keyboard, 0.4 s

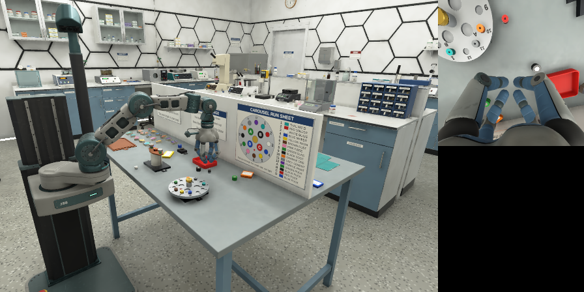R -49 465 1143, 0 100 0, 37 0 93, 21, tips 0 -20 157, 20 0 157, 0 20 157, -19 0 157. Base. Camera 1407, 1 33 94, 100 -2 0

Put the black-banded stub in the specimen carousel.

> d17 f8 w37 q9
